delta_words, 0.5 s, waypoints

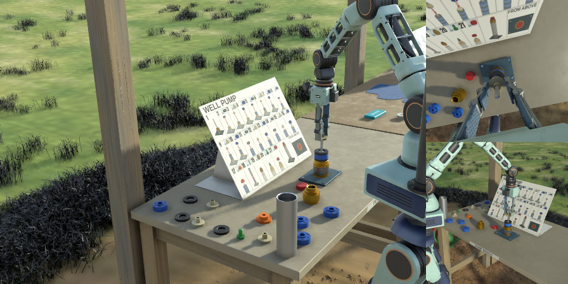R 373 679 1864, -1 100 1, 58 0 81, 41. Base. Camera 1656, -2 35 94, 100 4 0

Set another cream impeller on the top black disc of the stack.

R down 49 tipaway 0 close 9 B500500500
